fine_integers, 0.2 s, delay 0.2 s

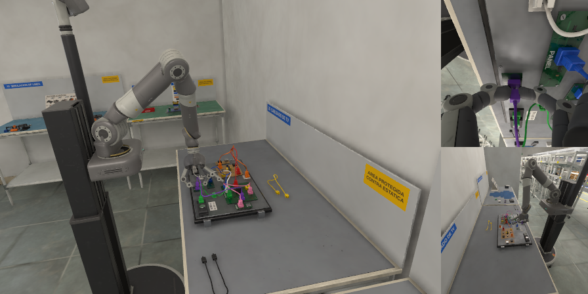R 405 38 56, -2 -31 -95, 100 -10 1, 9, tips 0 -17 154, 30 126 156, 0 15 157, -30 130 152. Base. Camera 302 -1188 739, 18 92 -36, 98 -21 -6
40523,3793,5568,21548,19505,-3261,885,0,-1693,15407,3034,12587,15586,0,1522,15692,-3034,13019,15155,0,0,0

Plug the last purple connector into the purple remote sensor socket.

40539,3806,6890,21556,19523,-3400,0,0,-546,15075,3034,12586,15577,0,-658,14703,-3034,12495,15681,2,-1,-1
